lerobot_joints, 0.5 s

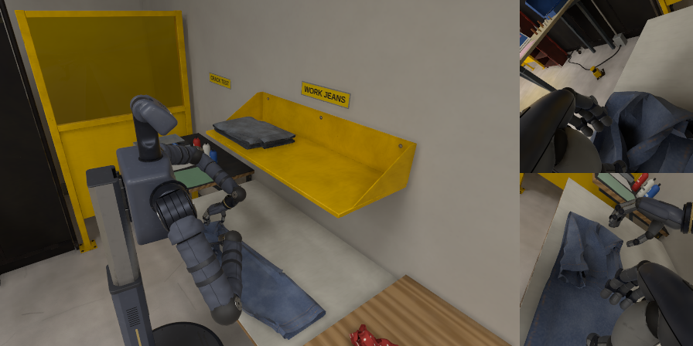R joints 14 38 -59 123 44 -50 -18, 295 1 858, 3 17 -99, 19 97 17, 46, tips 15 17 125, 21 77 125, 4 77 125, -13 78 121, -27 80 109. L joints 65 37 -101 100 -91 106 34, 339 234 864, -10 7 -99, 82 -56 -12, 46, tips 15 -16 124, 21 -77 125, 4 -77 125, -12 -78 122, -27 -79 110. Torso joints 781. Base. Camera -91 -1075 1832, 41 79 -45, 89 -46 1
{"right_j1.pos": 13.6, "right_j2.pos": 37.6, "right_j3.pos": -59.2, "right_j4.pos": 123.2, "right_j5.pos": 43.6, "right_j6.pos": -50.3, "right_j7.pos": -17.8, "right_grip.pos": 48, "right_thumb_x.pos": 15.4, "right_thumb_y.pos": 16.6, "right_thumb_z.pos": 124.6, "right_index_x.pos": 21.1, "right_index_y.pos": 77.4, "right_index_z.pos": 125.2, "right_middle_x.pos": 4.2, "right_middle_y.pos": 77.3, "right_middle_z.pos": 125.0, "right_ring_x.pos": -12.6, "right_ring_y.pos": 78.0, "right_ring_z.pos": 121.4, "right_little_x.pos": -27.2, "right_little_y.pos": 80.0, "right_little_z.pos": 109.4, "left_j1.pos": 65.3, "left_j2.pos": 37.5, "left_j3.pos": -101.1, "left_j4.pos": 100.1, "left_j5.pos": -91.1, "left_j6.pos": 106.0, "left_j7.pos": 33.7, "left_grip.pos": 48, "left_thumb_x.pos": 15.4, "left_thumb_y.pos": -16.2, "left_thumb_z.pos": 124.3, "left_index_x.pos": 20.9, "left_index_y.pos": -77.2, "left_index_z.pos": 125.2, "left_middle_x.pos": 4.4, "left_middle_y.pos": -77.4, "left_middle_z.pos": 125.5, "left_ring_x.pos": -12.5, "left_ring_y.pos": -77.8, "left_ring_z.pos": 121.8, "left_little_x.pos": -27.3, "left_little_y.pos": -79.2, "left_little_z.pos": 109.7, "t1.pos": 781.0, "forward.pos": 0.0, "left.pos": 0.0, "turn_left.pos": 0.0}

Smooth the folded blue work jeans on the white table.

{"right_j1.pos": 11.2, "right_j2.pos": 32.2, "right_j3.pos": -60.4, "right_j4.pos": 122.6, "right_j5.pos": 35.5, "right_j6.pos": -52.3, "right_j7.pos": -13.7, "right_grip.pos": 47, "right_thumb_x.pos": 15.5, "right_thumb_y.pos": 16.2, "right_thumb_z.pos": 124.6, "right_index_x.pos": 21.2, "right_index_y.pos": 77.4, "right_index_z.pos": 125.1, "right_middle_x.pos": 4.2, "right_middle_y.pos": 76.5, "right_middle_z.pos": 125.5, "right_ring_x.pos": -12.6, "right_ring_y.pos": 78.5, "right_ring_z.pos": 121.4, "right_little_x.pos": -27.2, "right_little_y.pos": 79.8, "right_little_z.pos": 109.4, "left_j1.pos": 65.3, "left_j2.pos": 37.5, "left_j3.pos": -101.1, "left_j4.pos": 100.1, "left_j5.pos": -91.0, "left_j6.pos": 106.0, "left_j7.pos": 33.7, "left_grip.pos": 48, "left_thumb_x.pos": 15.3, "left_thumb_y.pos": -16.3, "left_thumb_z.pos": 124.3, "left_index_x.pos": 21.0, "left_index_y.pos": -77.2, "left_index_z.pos": 125.2, "left_middle_x.pos": 4.3, "left_middle_y.pos": -78.0, "left_middle_z.pos": 125.5, "left_ring_x.pos": -12.7, "left_ring_y.pos": -77.4, "left_ring_z.pos": 121.6, "left_little_x.pos": -27.3, "left_little_y.pos": -79.4, "left_little_z.pos": 109.7, "t1.pos": 781.1, "forward.pos": 0.0, "left.pos": 0.0, "turn_left.pos": 0.0}
